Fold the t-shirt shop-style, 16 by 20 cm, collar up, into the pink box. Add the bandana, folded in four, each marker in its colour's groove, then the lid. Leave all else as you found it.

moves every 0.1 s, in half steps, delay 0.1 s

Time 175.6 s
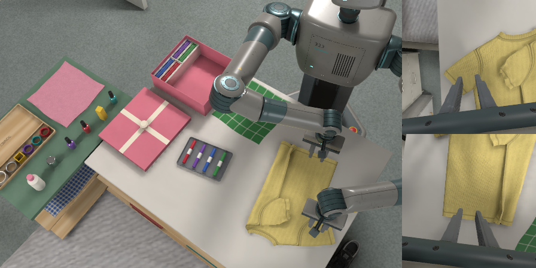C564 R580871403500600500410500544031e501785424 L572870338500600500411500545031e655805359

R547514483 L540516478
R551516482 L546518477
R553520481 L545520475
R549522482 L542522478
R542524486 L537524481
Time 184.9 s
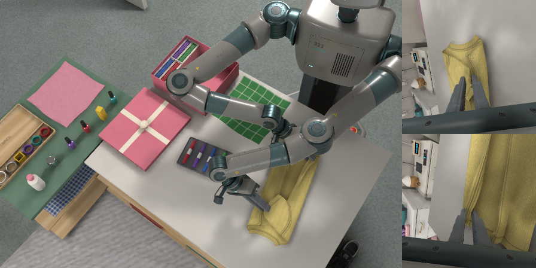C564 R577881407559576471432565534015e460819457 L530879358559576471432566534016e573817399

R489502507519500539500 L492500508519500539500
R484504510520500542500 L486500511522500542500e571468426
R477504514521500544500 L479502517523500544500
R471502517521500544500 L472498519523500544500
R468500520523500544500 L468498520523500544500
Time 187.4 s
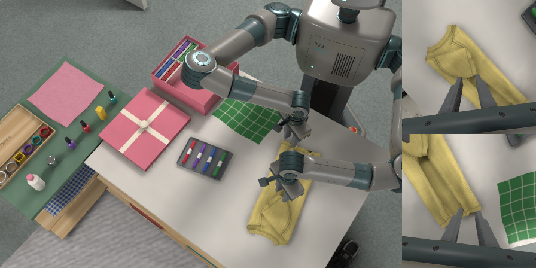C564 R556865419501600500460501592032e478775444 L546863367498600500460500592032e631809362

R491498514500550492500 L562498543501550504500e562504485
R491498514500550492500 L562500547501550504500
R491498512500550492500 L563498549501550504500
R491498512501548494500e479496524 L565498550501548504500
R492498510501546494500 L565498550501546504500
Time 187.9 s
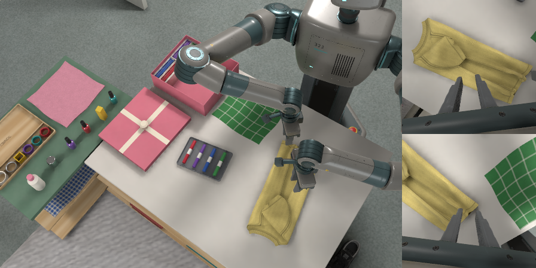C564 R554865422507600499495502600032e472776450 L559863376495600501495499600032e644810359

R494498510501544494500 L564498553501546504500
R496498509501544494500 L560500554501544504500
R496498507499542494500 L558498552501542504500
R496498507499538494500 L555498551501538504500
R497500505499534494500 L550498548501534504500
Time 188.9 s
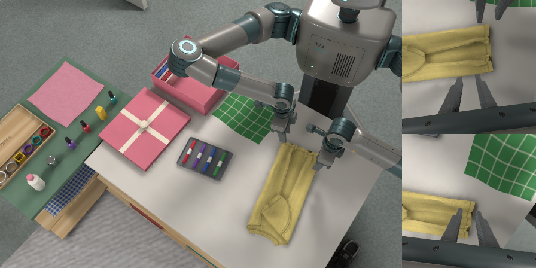C564 R552865424513599494544500590032e467776456 L579863394490599504543500590032e661813359

R500498502500502500500
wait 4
L499498502
R499498502
hold
hold
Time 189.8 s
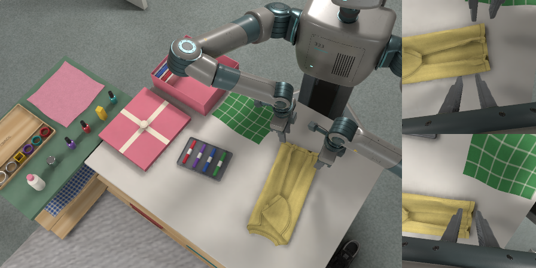C564 R552865424513599494544500590032e467776456 L579863395491599505544499590032e661813359

hold
hold
R504506501 L501506514498500500500
R507512503499500502500e509500488 L504516526496500501500
R510520506497500505500 L508526541494500499500
R512524507497500505500 L512530549494500499500
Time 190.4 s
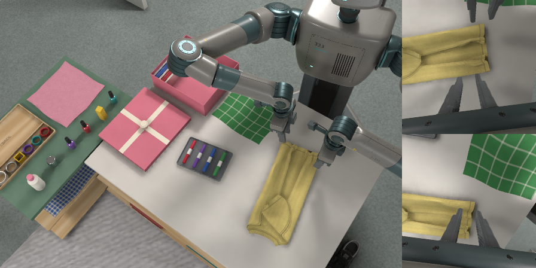C564 R552867424512599493544501590032e468776454 L579864397490599504544501590032e660814359

R514528507496500507500 L512534553494500499500
R514532505496500507500 L511538555494500499500
R512534505496500507500 L510542551492500500500
R509536504496500507500 L509542545492500500500
R507536504496500507500 L506540535492500500500
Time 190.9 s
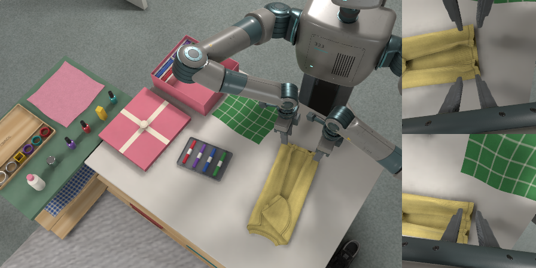C564 R555873425507599491544505589032e473778448 L582872408491600498544506590032e654819359

R507534503 L506540525494500499500
R505534503497500503500e515522478 L504538516
R503532503499500502500 L502534510
R502530501 L501530506
R502526501 L501526506
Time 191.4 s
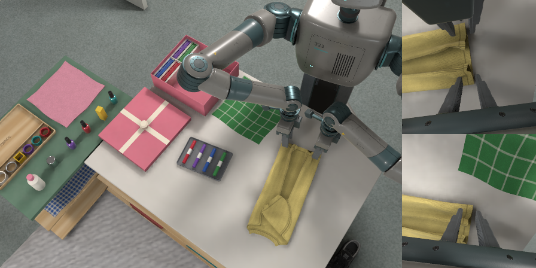C564 R556880425504599489544508589032e475782443 L582881412491599495544508589032e651824360

R500522502 L501520504
R500518502 L501516504
L500510502
hold
hold
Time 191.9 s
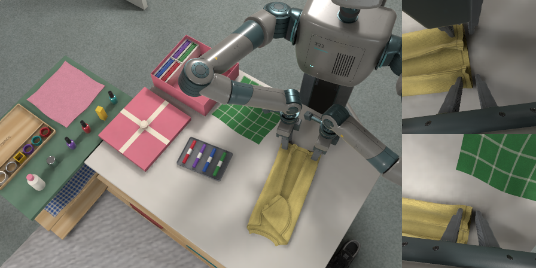C564 R556885425504599489544509589032e476786442 L582885412491599495544508589032e651827360

hold
R500502500 L500502500
R500502498500500500496 L500502498500500500496
R497502497 L499502496
R497502495500500500495 L499500494500500500493
R496502493 L497500495
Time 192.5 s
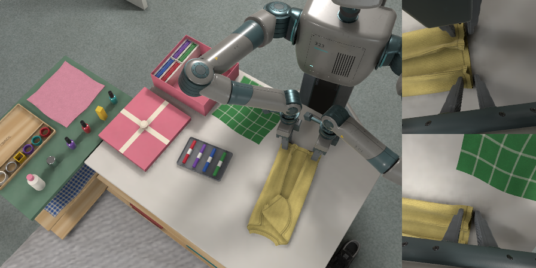C564 R555885424504599489544509589023e475786442 L582885411491599495544509589023e652827360

R497502495500500500494 L497500495500500500494
R497502495 L497502495
R497502495500500500495 L497502495500500500495
R497502495 L497502495
R497502495500500500497 L497502495500500500497
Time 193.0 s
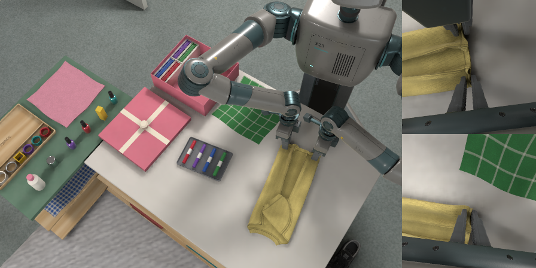C564 R555885423504599488544509589012e475786443 L581885410491599495544509589012e652827360

R497502495 L497502495
R497502495500502500497 L497502495500500500497
hold
R498502499500500500505 L500502498500500500505
L500502500
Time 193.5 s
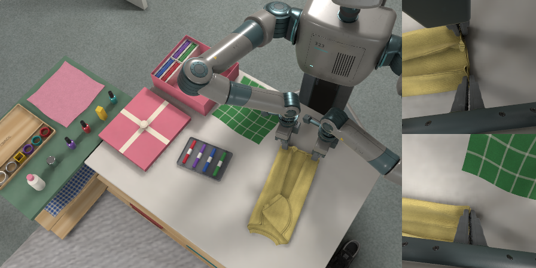C564 R554885422504599488544509589008e475786443 L581885409491599495544509589009e652827360

R500502502500500500495 L500502502500500500495
R500502502
L500502502
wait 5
R500484502 L500484502
R500468500e498472511 L498466500
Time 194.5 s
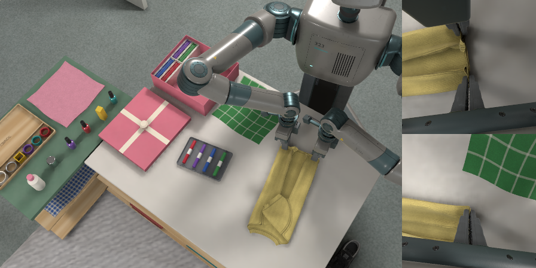C564 R554885422504599488544509589003e474786443 L581885409491599495544509589004e652826360

R497454497e498462517 L497454497
R496450493e496458519 L495450495
R496452491 L493452489
R494454485502500500500 L493454487501500498500
R492454481504500499500 L492454481
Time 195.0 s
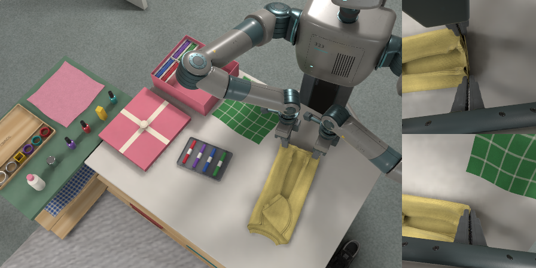C564 R553876420504599488544509589003e474778447 L580876407491599495544509589004e652819359

R489454478503500497500 L489454478503500497500
R486456477505500497500 L488456476503500497500
R485458473505500497500 L485458473505500497500
R485460471505500497500 L485460471505500497500
R484462467505500497500 L484460467506500499500
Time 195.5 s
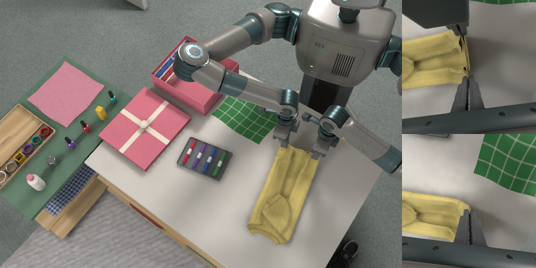C564 R551867415506600492544505589003e472774451 L577867402494600498545505589004e652813359

R483462465 L483462463506500499500
R481464461506500499500e497488507 L481464461506500499500
R480466459506500499500 L480466458503500497500
R479468456506500499500 L478468458503500497500
R477470454503500497500 L477470456503500497500
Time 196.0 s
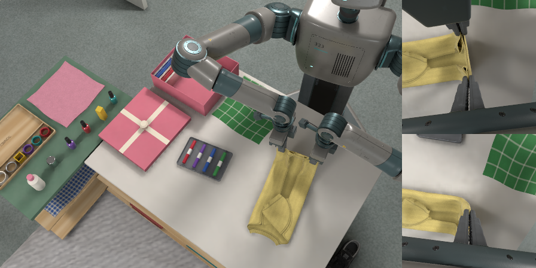C564 R547860407508600496545500590003e471772452 L574860394495600502545500589004e652809359

R476472452503500497500 L477472454505500497500
R476476452505500497500 L476476452505500497500
R476478450 L476478450506500499500e494472501
R473482449506500499500 L475480448504500499500e490462502
R473484449505500497500 L475482446504498499500e490464502
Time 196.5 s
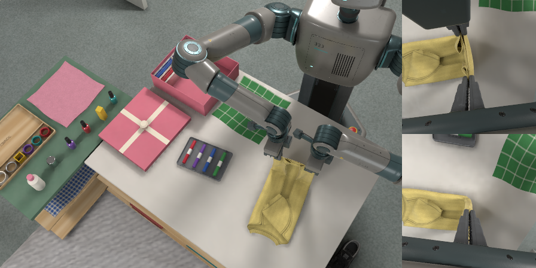C564 R542855396510600500544496589003e472774451 L568855384498600507545495589004e650805359

R473486447505500497500 L473484447503500497500
R473490447505500497500 L473490447505500497500
R473492447 L473492445
R473494447504500499500 L473496447504500499500
R475498446504500499500 L475498446504500499500
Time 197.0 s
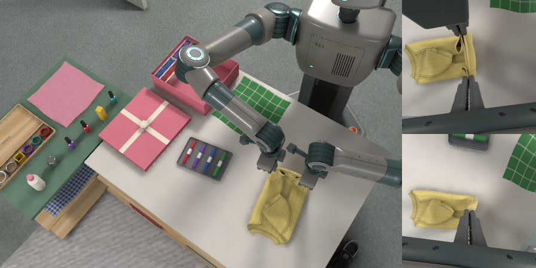C564 R536852385512599504544491589003e474776447 L563852372500599511545491589004e646802360

R473500447505500497500 L473500449505500497500
R473504449505500497500e525518467 L473504447505500497500
R473506449505500497500 L473508449
R474510451 L476510450503500497500
R476512452504500499500 L476512452503498497500
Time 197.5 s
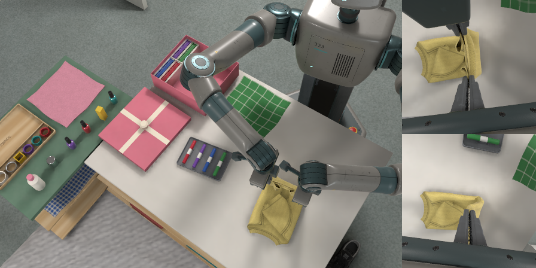C564 R531853374514599509544486589003e479780441 L557853360502599515544486589004e638803360

R477516454504500499500 L476514452505498497500
R477518454506500499500 L477518454
R479522456505500497500 L480520458504500499500
R480522459505500497500 L480524459503500497500
R481526461 L481526461505500497500e452506515
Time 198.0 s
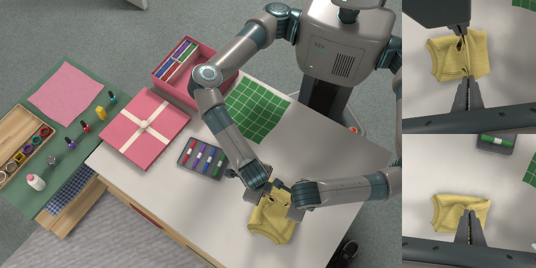C564 R526857363516598513543481588003e485786434 L552857350503598519543482588004e630805362

R483526465504500499500 L482526465
R488518476 L488518476502500500500
R495510489 L495508489
hold
hold
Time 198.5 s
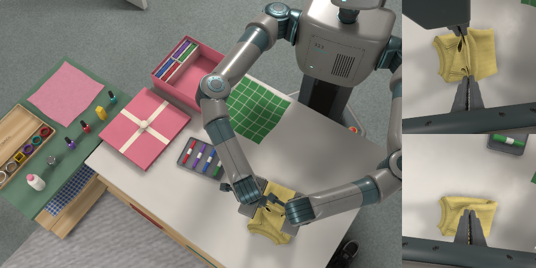C564 R523861357517597515543479588003e489790430 L550861344505598521543479588004e625805364

R501498504
hold
hold
hold
R499504496502500500500 L499504496502500500500
R496510491 L496510491
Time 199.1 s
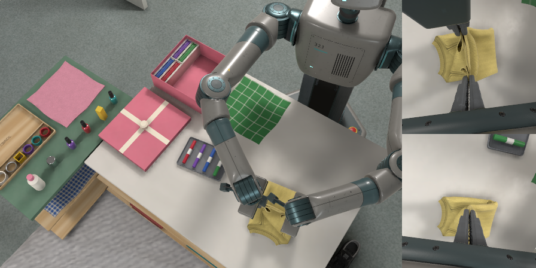C564 R523861357517597515543479588003e489790430 L550861344504598521543479588004e624805364

R492520483 L492520483501500498500
R489528480502500500500 L491528480501500498500
R489534478501500498500 L489534480
R489538478501500498500 L489538480502500500500
R492540481502500500500 L491540480502500500500
